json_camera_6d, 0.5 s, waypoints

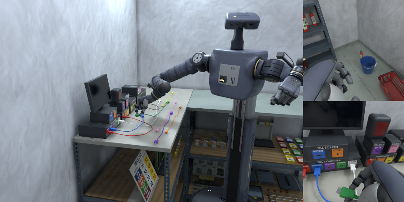R -76 74 1596, -35 93 -7, -71 -22 67, 7, tips 15 30 124, 16 60 126, 7 45 63, -10 43 56, -22 41 51. L 491 12 1100, -45 77 46, 43 -26 86, 15, tips 17 -26 106, 17 -68 108, 7 -44 74, -10 -40 66, -21 -39 60. Base. Camera 636, 0 -96 -29
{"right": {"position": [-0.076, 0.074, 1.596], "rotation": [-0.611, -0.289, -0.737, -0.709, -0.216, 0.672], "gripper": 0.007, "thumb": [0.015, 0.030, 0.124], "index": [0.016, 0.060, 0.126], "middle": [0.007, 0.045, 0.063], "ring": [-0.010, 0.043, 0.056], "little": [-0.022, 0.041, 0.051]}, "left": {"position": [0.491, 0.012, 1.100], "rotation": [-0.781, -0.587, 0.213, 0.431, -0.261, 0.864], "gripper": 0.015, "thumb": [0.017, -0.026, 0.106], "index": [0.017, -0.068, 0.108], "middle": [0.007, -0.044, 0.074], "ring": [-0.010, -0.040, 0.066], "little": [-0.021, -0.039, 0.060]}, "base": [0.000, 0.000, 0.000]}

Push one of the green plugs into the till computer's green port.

{"right": {"position": [-0.094, 0.096, 1.604], "rotation": [-0.780, -0.352, -0.517, -0.440, -0.278, 0.854], "gripper": 0.000, "thumb": [0.017, 0.039, 0.122], "index": [0.017, 0.051, 0.123], "middle": [0.007, 0.044, 0.065], "ring": [-0.010, 0.042, 0.057], "little": [-0.022, 0.042, 0.052]}, "left": {"position": [0.490, 0.011, 1.100], "rotation": [-0.781, -0.587, 0.213, 0.432, -0.261, 0.863], "gripper": 0.015, "thumb": [0.017, -0.026, 0.106], "index": [0.017, -0.068, 0.108], "middle": [0.007, -0.044, 0.074], "ring": [-0.010, -0.040, 0.065], "little": [-0.021, -0.039, 0.060]}, "base": [0.000, 0.000, 0.000]}
